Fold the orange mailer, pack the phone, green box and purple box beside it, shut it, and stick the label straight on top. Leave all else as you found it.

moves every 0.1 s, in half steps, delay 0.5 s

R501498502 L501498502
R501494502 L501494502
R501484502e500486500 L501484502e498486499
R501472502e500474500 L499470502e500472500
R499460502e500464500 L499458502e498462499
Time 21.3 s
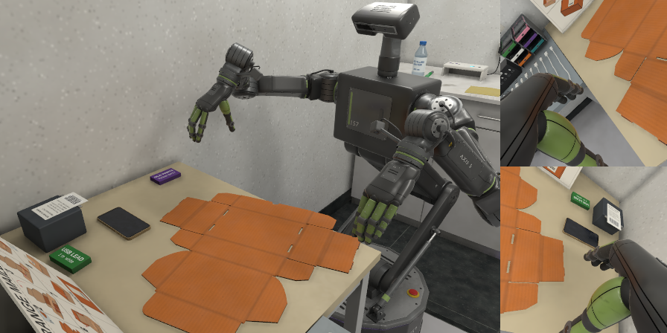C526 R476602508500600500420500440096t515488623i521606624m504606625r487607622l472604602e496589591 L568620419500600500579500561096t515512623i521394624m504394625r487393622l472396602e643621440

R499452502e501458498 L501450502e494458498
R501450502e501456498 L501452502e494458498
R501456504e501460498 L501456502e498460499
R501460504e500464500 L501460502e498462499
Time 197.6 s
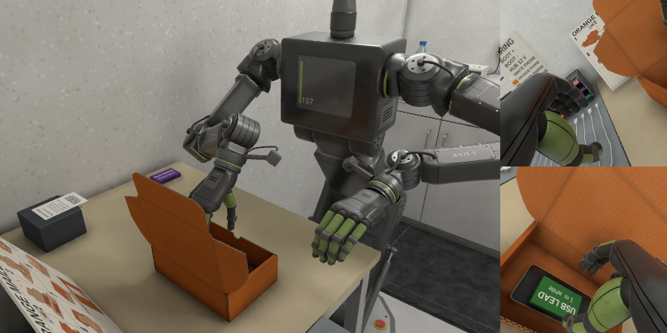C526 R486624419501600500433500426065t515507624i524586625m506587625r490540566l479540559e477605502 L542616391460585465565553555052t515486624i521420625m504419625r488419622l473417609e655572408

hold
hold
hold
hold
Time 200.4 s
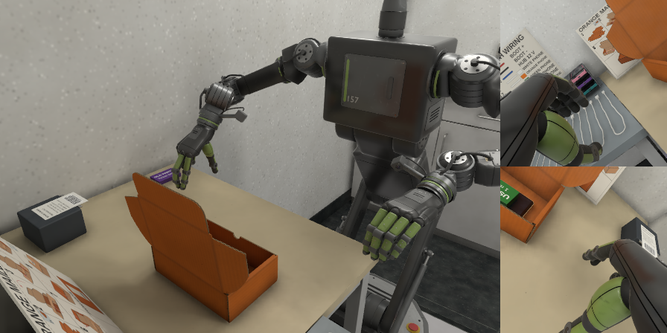C526 R461623488500600500430500429096t515488623i524605624m506606625r490540566l479540559e485582584 L561616391458585467567553552052t515486624i521420625m504419625r488419622l473417609e671572403

R433500591499500502500e518428497
R437510584499500502500
R450532567
R466550549
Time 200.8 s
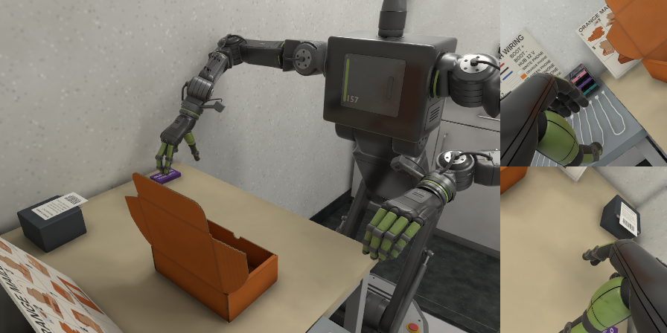C526 R445624512501600500430500429096t515488623i524605624m506606625r490540566l479540559e489546594 L561616391458585467567553552052t515486624i521420625m504419625r488419622l473417609e671573403

R485536525
hold
R502498499
hold
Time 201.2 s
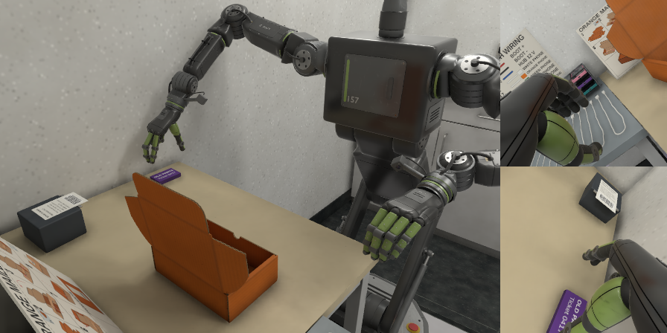C526 R431627530500600499430499429096t515488623i524605624m506606625r490540566l479540559e491538595 L561616391458585467567553552052t515486624i521420625m504419625r488419622l473417609e671573403

R504504499
R506530502
R510558503
R510560503
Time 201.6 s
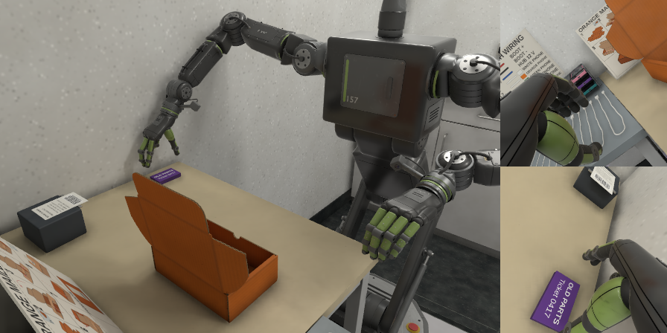C526 R429632534500600499430499429096t515488623i524605624m506606625r490540566l479540559e490542595 L561616391458585467567553552052t515486624i521420625m504419625r488419622l473417609e671573403

R506548502
R502534501
R502524501
R502512499
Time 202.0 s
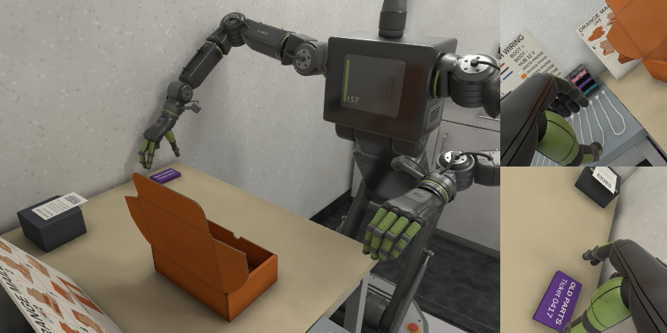C526 R430639534500600500430500429096t515488623i524605624m506606625r490540566l479540559e489547595 L561616391458585467567553552052t515486624i521420625m504419625r488419622l473417609e671573403

R502502501
hold
hold
hold
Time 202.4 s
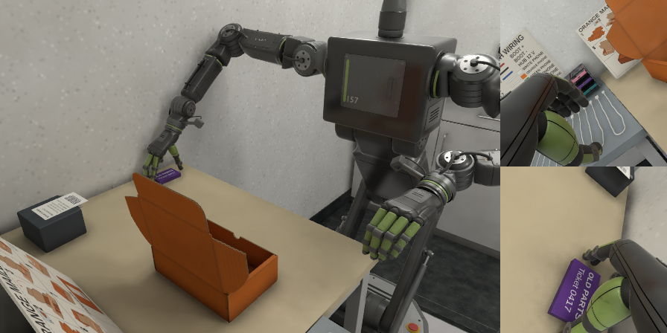C526 R431648534500600499430499429096t515488623i524605624m506606625r490540566l479540559e488554595 L561616391458585467567553552052t515486624i521420625m504419625r488419622l473417609e671573403

hold
Rt500513502i500492501m500491501
R502502501t500516501i500488501m500487500
R502504501i500489500
R504506501t500505500m500488500
Rt500504501i500504500m500500501
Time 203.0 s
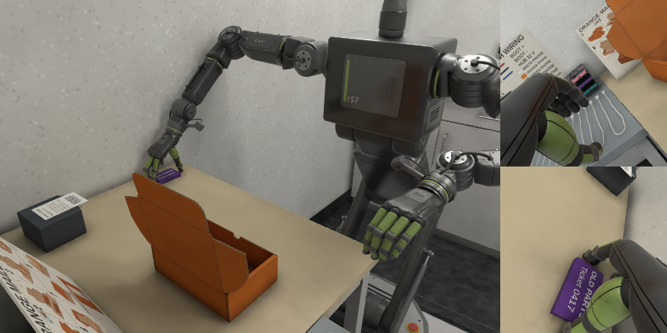C526 R431648534499600499430499429096t515488623i524605624m506606625r490540566l479540559e488554595 L561616391458585467567553552052t515486624i521420625m504419625r488419622l473417609e671573403

Rt500510502i500501502m500498501r500500498l500500498
Rt501518502i499497502m500496501r500500497
Rl501500497
R502506501500500500500m500493500r500500497
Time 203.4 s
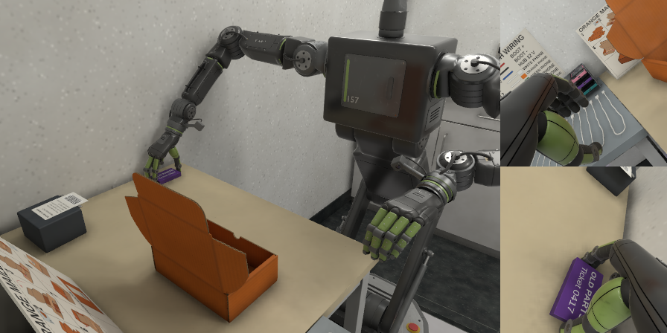C526 R431648534499600499430499429082t515499624i524595625m506596625r490540566l479540559e488554595 L561616391458585467567553552052t515486624i521420625m504419625r488419622l473417609e671573403

Rt501516500i500496501m500492500r500500497l501501498
R502504501l500500498
Rm500493500r500500497l500500498
Ri500494500m500492500l500500498
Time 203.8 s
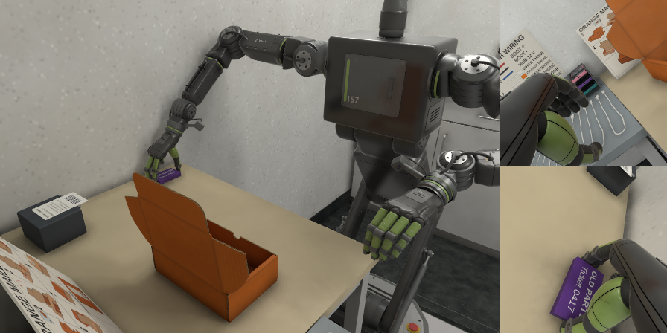C526 R431648534499600500430499429082t515500625i523597627m506596625r490540563l478540558e488554595 L561616391458585467567553552052t515486624i521420625m504419625r488419622l473417609e671573403

R502506501
Rt501516500r500501498l500501498
R502504501
Rt501517500i500495501m500491500l500501498
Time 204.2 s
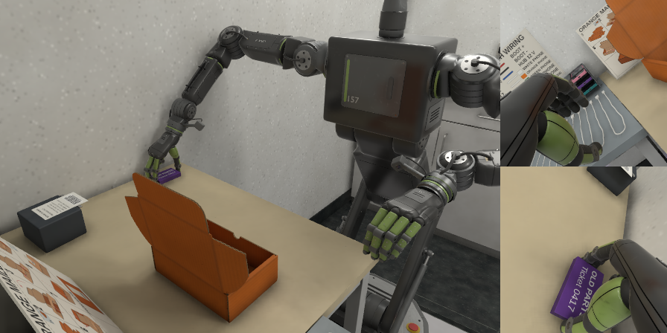C526 R431648534499600500430499429081t515501625i523597627m506596625r490540560l479540555e488554595 L561616391458585467567553552052t515486624i521420625m504419625r488419622l473417609e671573403

Ri500494501r499501499
hold
hold
R502486501t501518500r500502499
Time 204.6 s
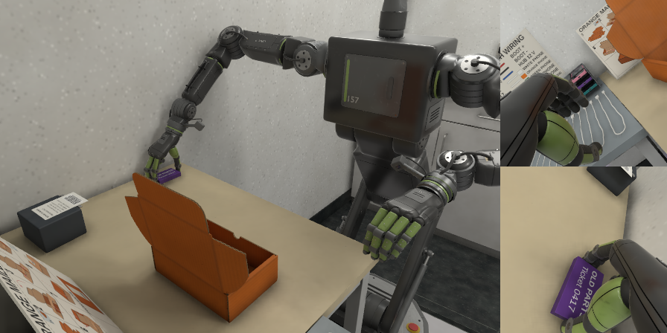C526 R431648534499600500430499429080t515501624i524596626m506596625r490541557l478541552e488554595 L561616391458585467567553552052t515486624i521420625m504419625r488419622l473417609e671573403

R502470501
R500434500
R504406495
R512404480
R521426462
R529454440
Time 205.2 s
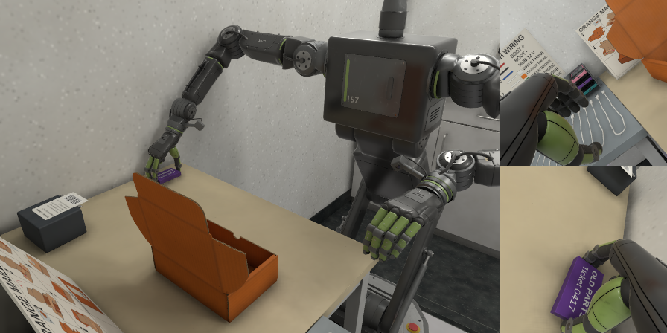C526 R431645534499600500430499429080t515501624i524596626m506596625r490543556l478541551e488551595 L561616391458585467567553552052t515486624i521420625m504419625r488419622l473417609e671573403

R537476421501498498500
R542492408
R543498406500498500500
R535498418
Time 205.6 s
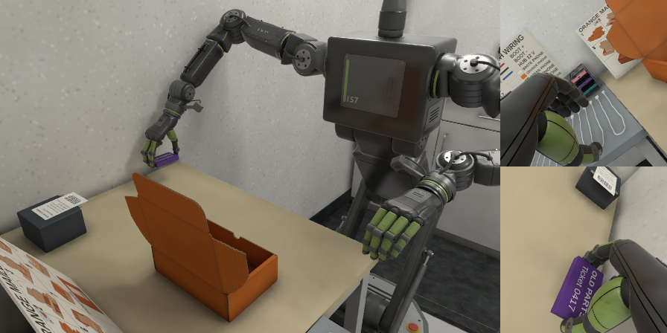C526 R433627530499600499430499429080t515502624i524596626m506596625r490543556l478541551e491537594 L561616391458585467567553552052t515486624i521420625m504419625r488419622l473417609e671573403

R530498431e495668482
R531498434e493626459
R538498417499498502500e488612432
R545500405
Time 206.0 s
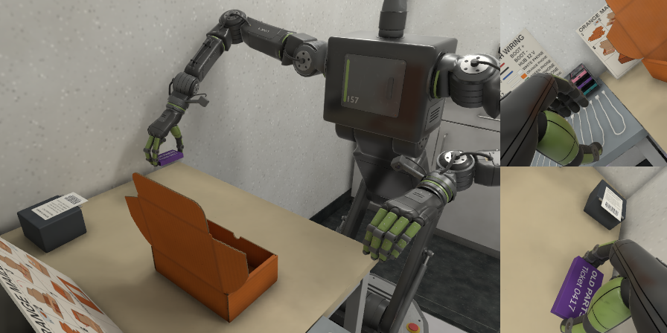C526 R440624513500600500431500428080t515502624i524596626m506596625r490543556l478541551e487551594 L561616391458585467567553552052t515486624i521420625m504419625r488419622l473417609e671573403

R547498399500498500500
R547498397500498500500
R549498399
R548498401500498500500
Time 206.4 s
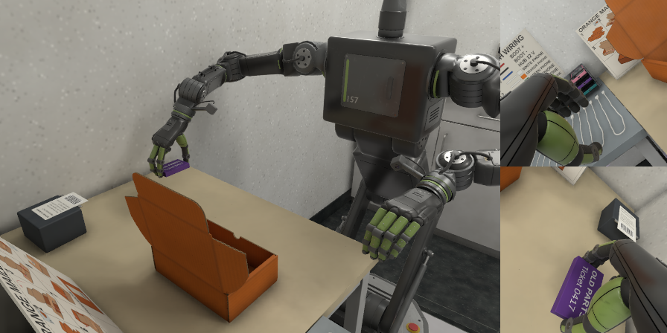C526 R446624496500600500431500428080t515502624i524596626m506596625r490543556l478541551e485583585 L561616392458585467567553552052t515486624i521420625m504419625r488419622l473417609e671573403

R546500401
R546500401498498501500
R546498403498498501500
R548498401500498500500
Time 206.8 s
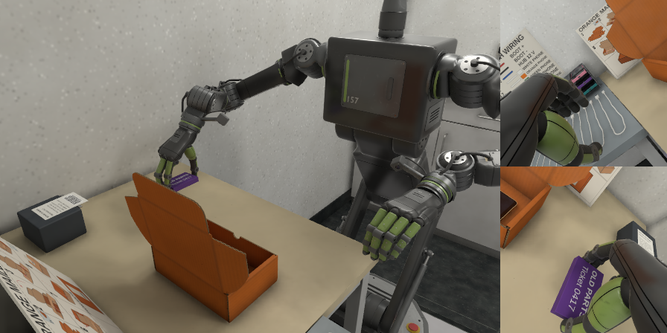C526 R456624473500600500432500427080t515502624i524596626m506596625r490543556l478541551e483599562 L561616391458585467567553552052t515486624i521420625m504419625r488419622l473417609e671573403

R546500401500498500500
R546500403
R546498403498498499500
R543498406
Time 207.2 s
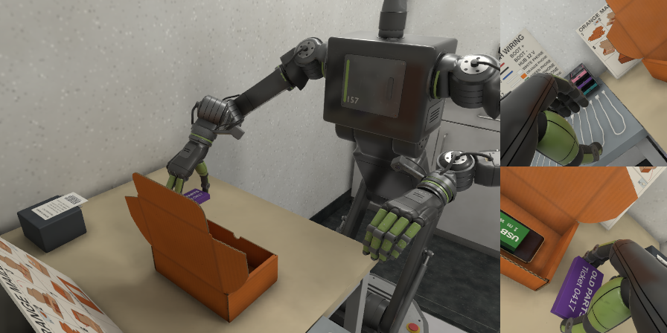C526 R466625451499600500433499426080t515502624i524596626m506596625r490543556l478541551e484604538 L561616391458585467567553552052t515486624i521420625m504419625r488419622l473417609e671573403

R529498442
hold
R499498504
hold
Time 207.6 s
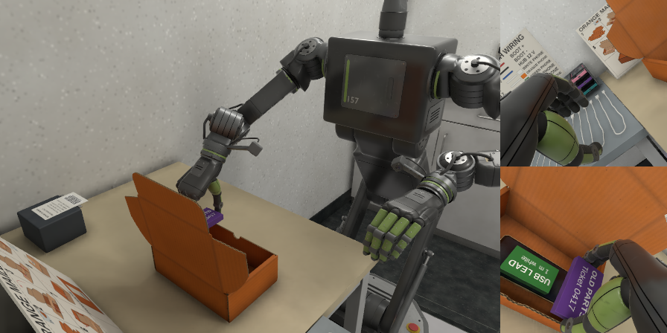C526 R476625428500600500434500425080t515502624i524596626m506596625r490543556l478541551e490604516 L561616391458585467567553552052t515486624i521420625m504419625r488419622l473417609e671573404

Rt499517500i500493501m500490500
hold
R499514502
R501544502
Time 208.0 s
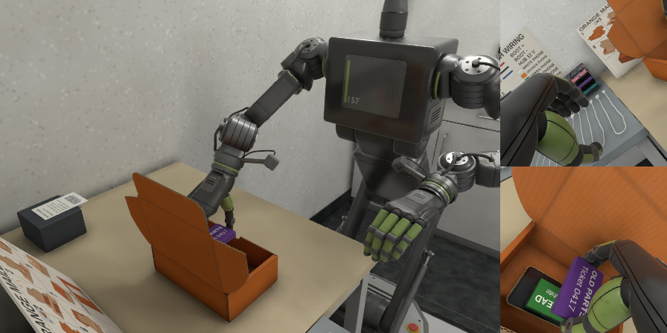C526 R481625417500600500434500425080t515502624i524596626m506596625r490543556l478541551e493603509 L561616391458585467567553552052t515486624i521420625m504419625r488419622l473417609e671573403

R501560502e507518512
R501558502
R499546504
R501534502
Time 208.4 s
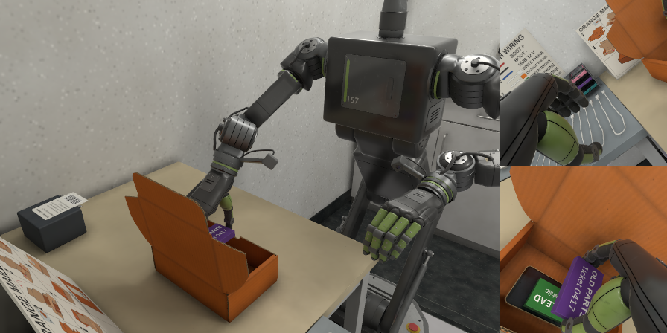C526 R481625417500600499434499425080t514502624i524596626m506596625r490543556l478541551e493603509 L561616391458585467567553552052t515486624i521420625m504419625r488419622l473417609e671573404

R501520502t501517501
R501508502
hold
hold
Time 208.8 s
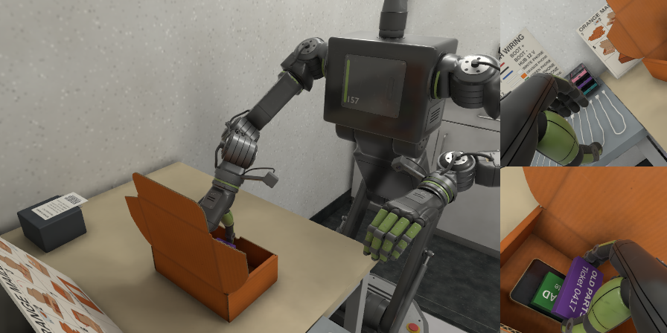C526 R481638417500600500434500425080t514502624i524596626m506596625r490543556l478541551e495607511 L561616391458585467567553552052t515486624i521420625m504419625r488419622l473417609e671573404

Rt501513500i500495501m500492500
Rt500505500i500498500m500497500
Rt500499500i500501500m500501500
Rt500497500i500503500m500503500
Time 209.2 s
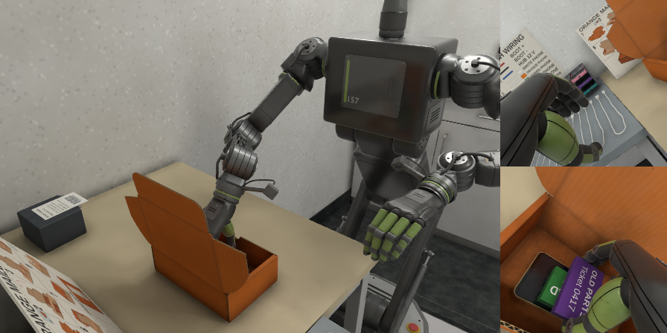C526 R481642417500600500434500425080t514501625i524596626m506596625r490543556l478541551e496608512 L561616391458585467567553552052t515486624i521420625m504419625r488419622l473417609e671573404

Rt500496500i500504500m500505500
Rt500491499i500507499m500507500r500500503l501498502
Rm500505500r500497506l500498505
Ri500501499r500499504l500498505
Rt501499500r500498505
Rr500499505
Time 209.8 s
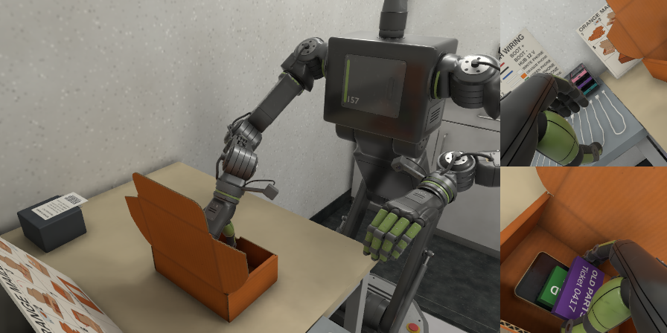C526 R481642417500600500434500425089t514497624i524601626m506600625r490543556l478541551e496608512 L561616391458585467567553552052t515486624i521420625m504419625r488419622l473417609e671573403

Ri500503499r500498503l501500502
Ri500505498r500500502
R499496502r500500501
R499472502i500504499l500500502
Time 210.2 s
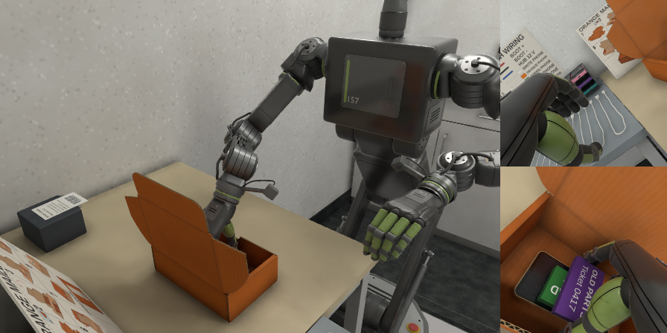C526 R481642417500600500434500425096t514490623i524600626m506604625r490541561l478539556e496608512 L561616391458585467567553552052t515486624i521420625m504419625r488419622l473417609e671573404

R499442502
R499420502500498500500i500503499
R499414502
R499440502
R501478502
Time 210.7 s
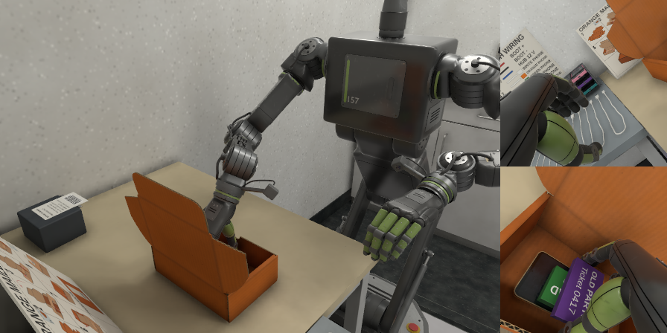C526 R481640417500600500434500425096t515490624i524601626m506604625r490540566l479539558e495608512 L561616391458585467567553552052t515486624i521420625m504419625r488419622l473417609e671573404

hold
hold
hold
R499496504t500499500r500500501
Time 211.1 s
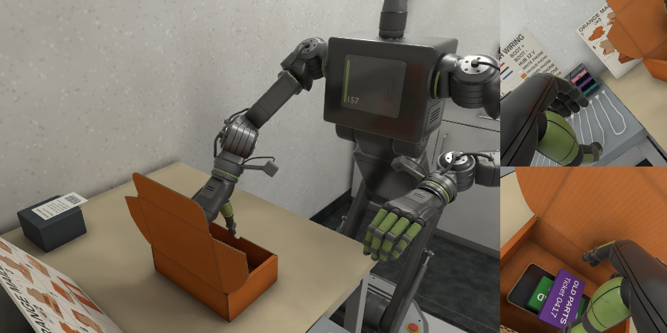C526 R481624417500600500435499424096t515490624i523602626m506604625r490540566l479539559e493602508 L561616391458585467567553552052t515486624i521420625m504419625r488419622l473417609e671573404

Ri499503499m499501500r500498510l500500502
Rt500498500i498504499r498508536l501500523
Rm498502500r496538553l498521545
Rr495565543l492555542
Rt500499500r497558519l492559521
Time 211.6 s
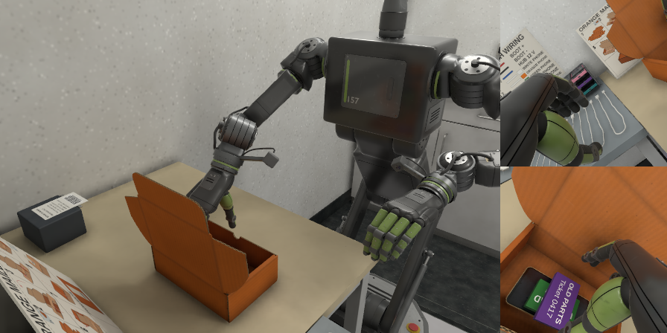C526 R481624417500600500435500424096t515490624i523602626m506604625r490540566l479539559e492602508 L561616391458585467567553552052t515486624i521420625m504419625r488419622l473417609e671573404

Rr502527502l495544498
Rr502511498l500516494
R496496505498502499500t500505501i499494501m500495500r502499499l501492503 L498496501502500501500t500498500i500503500m500503500r500502500l500503500
R471478536489520495500t500513501i499484501m500488500r500492499l501489505 L471490492514496502500t501493500i500504500m500502500
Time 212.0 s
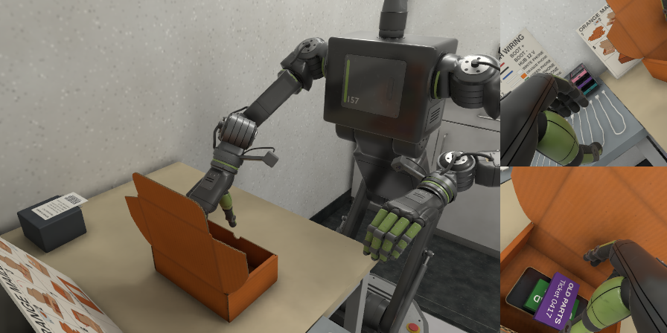C526 R481624417500600500435500424096t515488623i522605624m505606625r486573621l476559605e492602508 L561616391458585467567553552052t515486624i521420625m504419625r488419622l473417609e671573404

R443458571478540488500t500516501m500488500l500488503 L439482479528492506500t500498500i500502500m500502500
R426450587473548486500t500513500i500489500m500488500r500490499l500490500e473512575 L423476477533490507500t501491500i500504500m500502500
R425448589471550486500t500512500i500488500m500488500r500489500l500496500e475508574 L422474476534490505500t500502500i500499500m500501500
R427448590471550484500t500512500i500488500m500488500r500488500l500496500 L426476475536490506500i500499500
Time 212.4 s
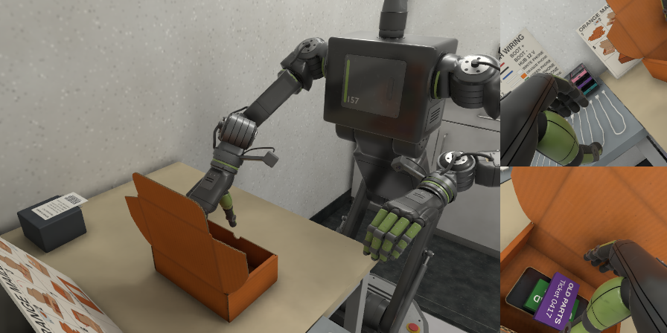C526 R480624417500600499434499425096t515489623i521604625m504605625r487604622l472597606e492602509 L561616391458585468567553552051t515486624i521420625m504420625r488420622l473417609e671573403

R430448586473548484500t500506500i500496500m500489500r500488500 L428476474535490508500
R433452577475542485500t500504500i500497500m500495500r500495500l500498500 L426478473535490508500
R433460560475530485500t500499500i500499500m499500500r500496500 L426478473533490507500e424492483
R436472528478508483500t500508499i500493499m500499499 L426478475533490507500
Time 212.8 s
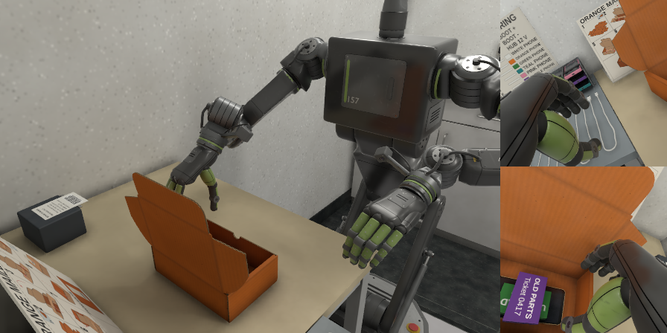C526 R466613434505598478413494452066t515506624i521586626m504589625r488590621l473582609e487605524 L546613386456589486561541568041t516480624i521424625m504423625r488421622l473420609e657575397

R441480496481486484500t500503500i500499500m500498500 L426478475535490508500
R443492467483466485500t500510499i500495500m500496500 L430482474535490508500
R446500448483452487500t500498501i500502501m500499501 L436486478533492509500
R454506441479450486500i500502500 L441490481530492512500
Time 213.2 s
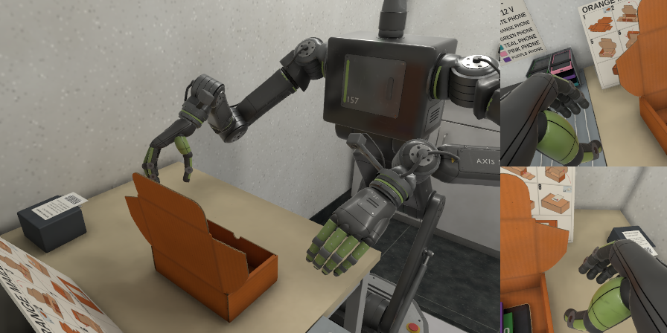C526 R450602450508589455402500482051t515513624i521579625m504580625r487579622l473580609e485606536 L527607380451587510553521582047t515484624i521422625m504422625r488421622l473420609e642575393

R464510444475456485500 L447498487529492516500
R482522453470470481500t500498500 L461514497525494523500
R500534463467484476500 L475526508519496530500
R508526477476492483500 L490518507511498522500
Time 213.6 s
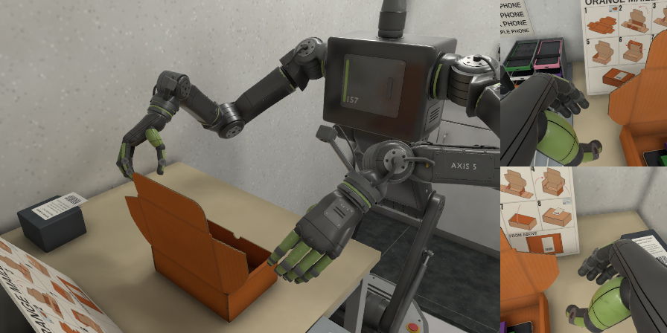C526 R439601443529582450409507459041t515520624i521575625m504577625r487578622l473580609e483601533 L512604376446580527547502588047t515484624i521422625m504422625r488421622l473420609e626574392

R507508491 L499504504e499504502
hold
hold
hold
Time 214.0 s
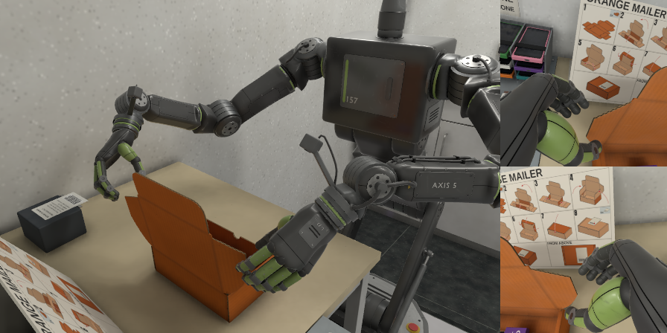C526 R434606433553563444423508437047t515516625i521578625m504578626r487578622l473580609e483598523 L502607376433563539544493589047t515484624i521422625m504422625r488421622l473420609e620581394

hold
L502500501
R504498499 L502500499
hold
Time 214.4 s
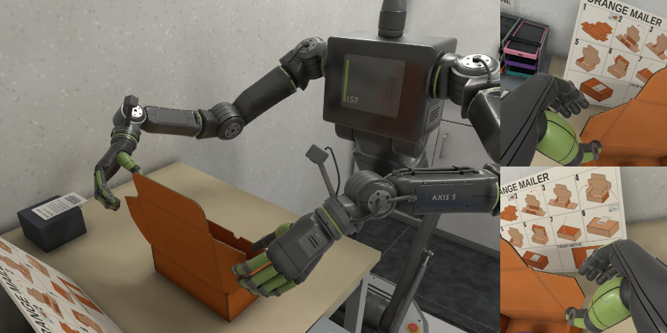C526 R435607431555559441424507435047t515516625i521578625m504578626r487578622l473580609e484598522 L501607376430560539544493589047t515484624i521422625m504422625r488421622l473420609e621581394

hold
hold
R510504494491500493500t500506500i500495500m500494500r500495500l500496500 L495504511504498509500t500496500i500504500m500505500r500505500l500506500
R518510486485502486500 L487512517509496519500
R521516483482502483500i500495500m500494500r500495500l500496500 L482516520512496524500t500496500i500505500m500505500r500505500l500506500
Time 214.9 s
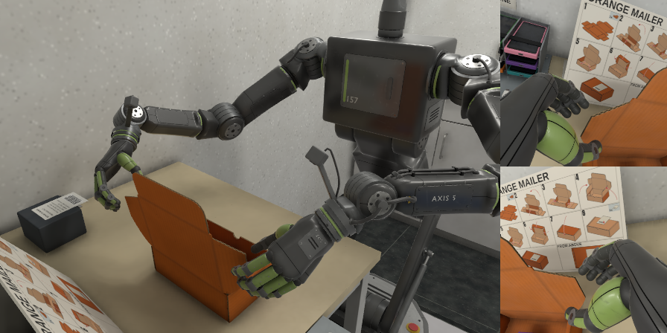C526 R435607431555559441424507435047t515516625i521578625m504578626r487578622l473580609e484598522 L501608375431560539544493589047t515484624i521422625m504422625r488421622l473420609e620581395

R519512484481502484500t500505500i500495500m500494500r500495500l500496500 L483512518511496522500t500496500i500504500m500505500r500505500l500506500
R515506490488500490500t500505500i500495500m500494500r500495500l500496500 L490508512506496514500i500504500m500505500r500505500
R507500498t500505500i500495500m500494500r500495500l500496500 L499500504t500497500i500504500m500505500r500505500l500505500
Rt500505500i500495500m500494500r500495500l500495500 Lt500497500i500504500m500505500r500505500l500505500
Rt500505500i500495500m500494500r500495500 Lt500497500i500504500m500505500r499505500l500505500
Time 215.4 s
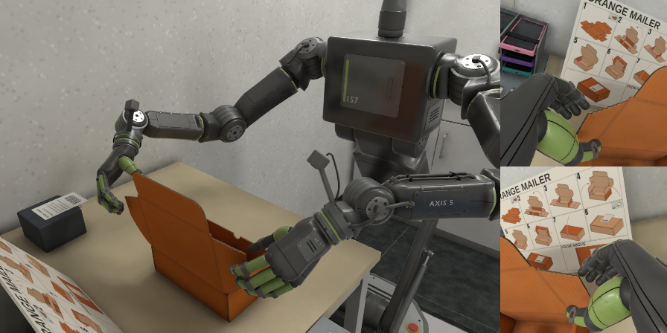C526 R438609429559551437424507435038t515520625i521574625m504573626r487574622l473577609e486602521 L499610378425552540543493590040t515481624i521426625m504427625r488425622l473425609e620587396

Rt500505500i500495500m500494500r500495500l500495500 Lt500497500i500504500m500505500r499505500l500504500
Rt500505500i500495500m500500499r500495500l500495500 Lt500497500i500504500m500505500r500505500l500504500
Rt500505500i500495500r500495500l500494500 Lt500496500i500504500m500505500r500506500l500504500
Rt500506500i500495500r500495500l500494500 Li500504500m500505500r500506500l500504500
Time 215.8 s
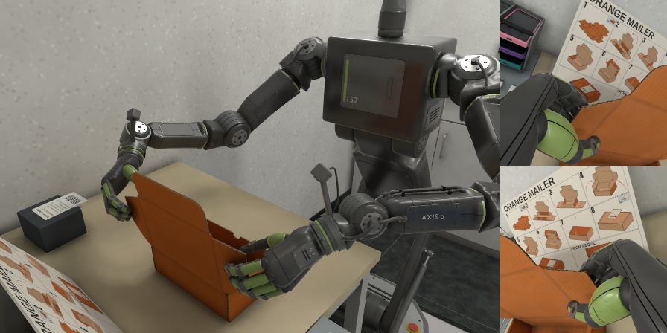C526 R440610426561543434424507435026t515526625i521568625m504566626r488568622l472572609e488604520 L497611379420544541542493591031t515477624i521431625m504433625r488431622l473431609e620591398

Rt500506500i500495500m500501500r500494500l500494500 Lt499496500i500504500m500505500r500506500l500504500
R503498503500502500500t499506500i500494500r500499500l500494500 L501498504t499496500i500504500m500505500r500506500l500504500
R507498506502514501500t499506500i500494500l500494500 L502498507499490498500t500496500i500505500m500505500r500506500l500504500
R510498509501524502500t500506499i500494499l500494500 L504498509499476498500t500496500i500505500m500505500r500505500l500504500
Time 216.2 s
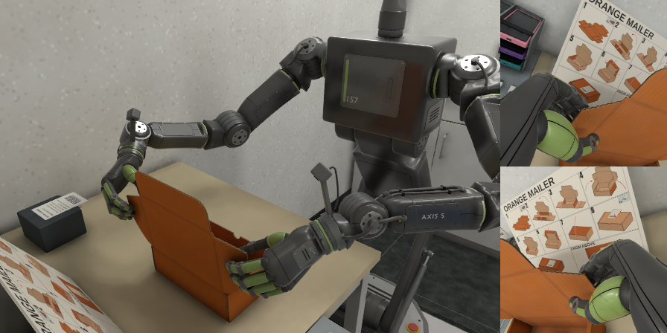C526 R440610426561543434424507435014t515532625i521561626m504562625r487561622l472565609e488604520 L497611379420544541542493591021t516473624i521436625m504440625r487439622l473437609e620591398

R514498510501528502500t501510496i500494497m500498499r500498499l501498500 L505498512498470499500t500496500i500505500l500504500
R516498511502530501500t503523489i499487494m500494498r500496498 L503498511498470499500t500496500i500505500l500504500e485540525
R514498508500530500500t505535480i499481490m500490496r501493497 L503498513498472499500t500496500i500505500
R513496506499530502500i499480490 L503496513498474499500t500495500
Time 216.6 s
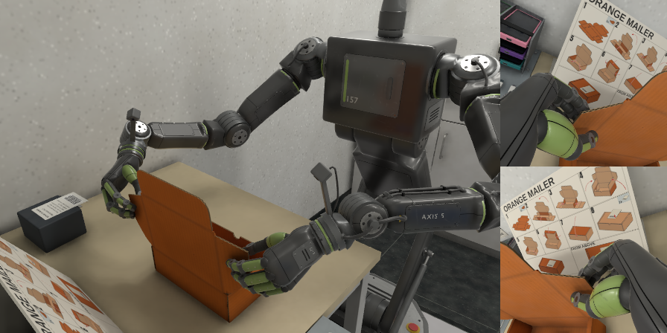C526 R440610427560543432423507437006t515539625i521556626m504563625r487558622l472558610e489606522 L497611379419544540541493591012t515469624i521441625m504445625r487445622l473442609e620592399

R515496506501528502500t506533481i499478489 L502498515500474500500t501488496i500506497m501505498r501503499l500504500
R517498505502526501500 L501498517500474500500t503474488i499513493m501509495r501505498
R519496505500524500500m501494498 L501496517499474498500t505465480i498519489m501512493r501507497
R520496503500524500500 L500496516499474498500t505466481i498518490
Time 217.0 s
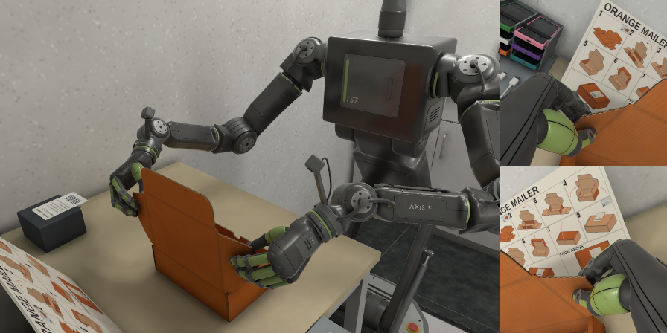C526 R442610428543545422411507455000t515543624i520554625m504559624r487560622l473555610e495615528 L497611381414546521520494598003t515465624i521447626m504448626r487448622l473447609e618602404

R520496503502526501500 L496496522500472500500i498519491m502512494e458514526
R520496502502526501500 L492496527500468500500e448512529
R526496497500528500500e536518481 L489496530498466499500e440510535
R531498494500532500500e534514481 L487498532498470499500
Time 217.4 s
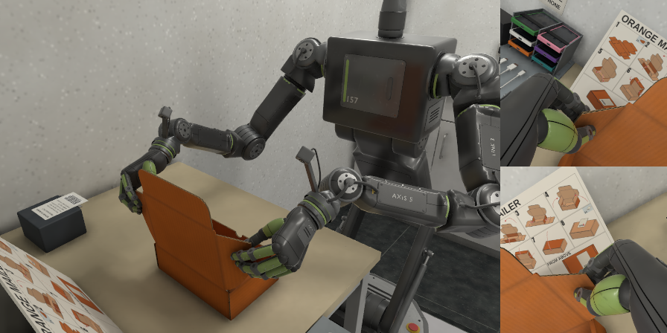C526 R444610429525546415403506475000t515544623i522555625m504558623r488560622l473555610e502621530 L498611383412547503500495600000t515461624i521449625m504449625r488449622l473450609e613608410

R534496491501534502500t505531483i497477489m500494497e534510476 L490498522500482500500
R532496488501530502500e530508473 L494498513t504466482i498521489r501503499
R524498488500518500500e518504480
Ri498475488r500496499
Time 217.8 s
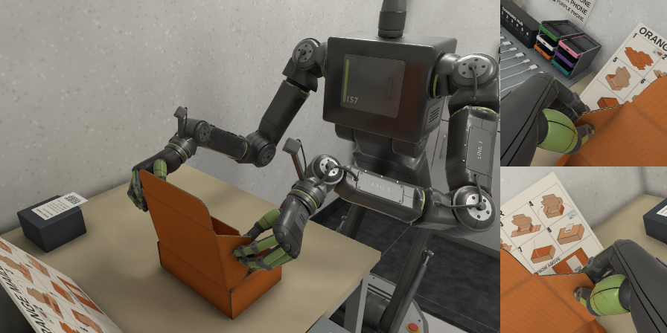C526 R446610430507547412400505495000t515544623i522555626m505558624r488560622l473555610e510626526 L497611386414548482477496597000t515461623i521449625m502450625r487451621l473451609e603611416

hold
R505498495
R507498496t503524487i498480491m500496498 Lt502474488i498516492m503509495r500502499
R516496494t501509497i499493498m500499500r500499500e500498500 L493496517502502501500t500490497i499505498m501503499r500501500
